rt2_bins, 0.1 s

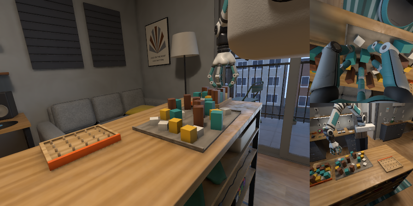R 518 -404 165, 0 0 -100, 47 89 0, 61, tips 0 -39 146, 36 -12 146, 23 31 146, -23 31 147, -36 -12 146. Base. Camera 122 285 257, 81 -55 -22, -58 -81 -8

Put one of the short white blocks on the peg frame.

0 127 125 109 128 128 125 155 128 128 128 128 128 128 128 128 128 128 128 128 128 128 128 128 128 128
